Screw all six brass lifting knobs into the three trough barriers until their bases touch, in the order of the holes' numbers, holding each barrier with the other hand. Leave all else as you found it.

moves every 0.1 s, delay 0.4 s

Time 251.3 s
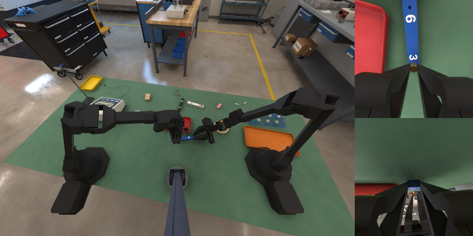C555 R520661328419556485518500402019 L494658327495600498503498400010 E500555

L505491499498577496500
L504491499498578496500
L504491499498577496500
L504491499498577496500
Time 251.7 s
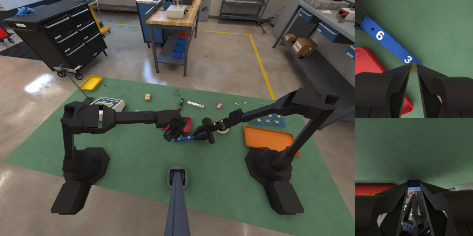C555 R520661328419556485519500402019 L494658327496600498430495428011 E500555

L503491499498577497500
L503491499498577497500
L502491500498577497500
L502491500498577497500
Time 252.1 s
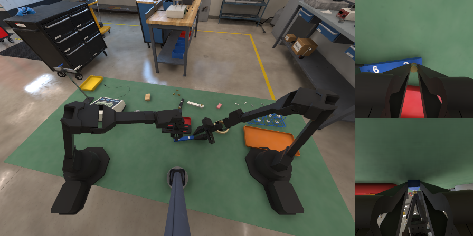C555 R520661328419556485519500402019 L495658327496600498401496510011 E500555

L502491501498577497500
L502490501498576497500
L502490502498577497500
L502490502498576497500
